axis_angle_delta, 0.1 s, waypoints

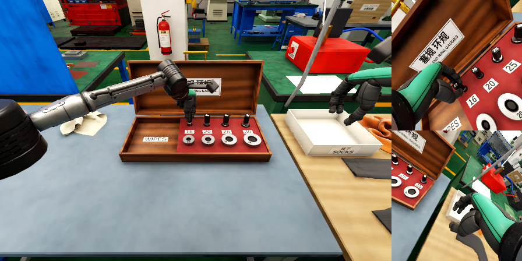R 491 -355 205, 0 0 -100, 100 -5 0, 32, tips 15 23 124, 24 70 125, 6 70 125, -10 40 66, -21 40 59. L 662 24 73, 0 1 -100, -98 21 1, 11, tips 15 -32 124, 24 -58 125, 6 -58 125, -10 -43 56, -22 -41 51. Base. Head 0 33. Camera 151 0 449, 75 0 -66, 0 -100 0

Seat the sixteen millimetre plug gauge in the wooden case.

right position: 0.1 0.1 0.1; rotation: -0.15 0.27 0.95 0.5; gripper: 3.1; thumb: 0.0 0.0 0.0; index: 0.0 0.0 0.0; middle: 0.0 0.0 0.0; ring: 0.0 0.0 0.0; little: -0.1 0.0 0.0
left position: 0.0 0.0 -0.4; rotation: 0.21 0.23 0.95 0.1; gripper: 0.0; thumb: 0.1 -2.0 -0.7; index: -0.2 1.0 -0.4; middle: -0.1 1.1 -0.5; ring: 0.0 0.1 0.0; little: 0.0 0.0 0.0
base: 0.1 0.0 0.0
head: 0.1 0.0
